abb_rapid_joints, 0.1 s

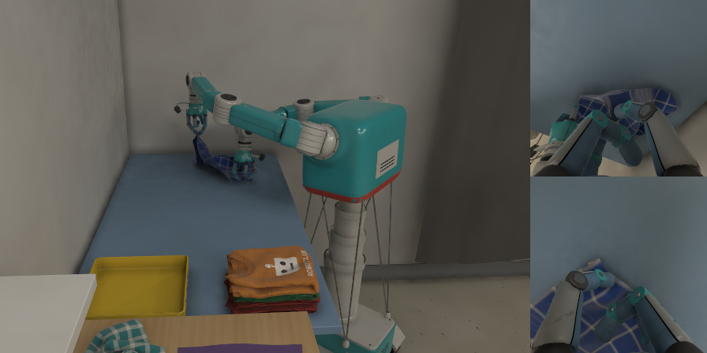R joints 94 -2 -82 51 97 -77 20, 438 135 13, -9 10 -99, 65 76 1, 21, tips 0 -15 121, -17 0 79, 0 19 123, -98 0 106. L joints 98 39 -72 47 95 -100 -121, 615 233 202, -1 1 -100, 87 49 -1, 0, tips 0 3 119, -17 0 79, 0 -9 123, -98 0 106. Torso joints 354. Base. Camera -705 1567 786, 54 -75 -38, -80 -60 4
T_ROB_R: MoveAbsJ [93.5,-2.4,-81.6,50.8,97.0,-76.8,20.1], vmax, fine, tool0;
T_ROB_R: g_MoveTo 21.0;
T_ROB_R: Set_thumb [0.0,-15.2,120.6];
T_ROB_R: Set_index [-17.3,0.0,78.9];
T_ROB_R: Set_middle [0.0,19.2,123.0];
T_ROB_R: Set_ring [-98.1,0.0,106.4];
T_ROB_L: MoveAbsJ [98.2,38.9,-72.4,47.4,95.5,-99.7,-120.9], vmax, fine, tool0;
T_ROB_L: g_MoveTo 0.0;
T_ROB_L: Set_thumb [0.0,2.5,119.4];
T_ROB_L: Set_index [-17.1,0.0,79.3];
T_ROB_L: Set_middle [0.0,-9.2,123.5];
T_ROB_L: Set_ring [-98.1,0.0,106.3];
Set_torso [353.8];
Set_base [0.0,0.0,0.0];

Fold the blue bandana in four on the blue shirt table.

T_ROB_R: MoveAbsJ [93.5,-2.4,-81.6,50.7,97.1,-76.9,20.1], vmax, fine, tool0;
T_ROB_R: g_MoveTo 29.4;
T_ROB_R: Set_thumb [0.0,-15.2,120.5];
T_ROB_R: Set_index [-17.3,0.0,79.5];
T_ROB_R: Set_middle [0.0,28.2,123.0];
T_ROB_R: Set_ring [-97.8,0.0,106.4];
T_ROB_L: Set_thumb [0.0,0.3,118.3];
T_ROB_L: Set_index [-17.3,0.0,79.5];
T_ROB_L: Set_middle [0.0,-1.4,119.1];
T_ROB_L: Set_ring [-98.3,0.0,106.1];
Set_base [0.3,0.0,0.0];
